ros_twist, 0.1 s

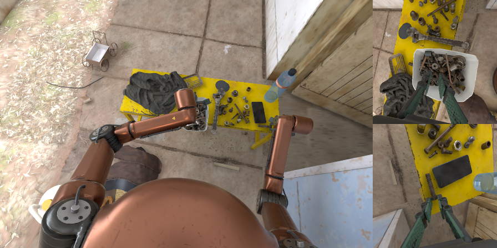R 671 -432 470, 32 -1 -95, 94 5 32, 20. L 665 34 566, 31 -11 -94, -95 3 -32, 21. Camera 249 8 1421, 36 5 -93, 15 -99 0

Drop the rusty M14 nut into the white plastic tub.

right_twist: {linear: {x: 0.000, y: 0.000, z: 0.000}, angular: {x: 0.00, y: 0.00, z: 0.00}}
right_gripper: {position: 0.000}
left_twist: {linear: {x: 0.013, y: -0.008, z: -0.035}, angular: {x: 0.02, y: -0.02, z: 0.02}}
left_gripper: {position: 0.017}
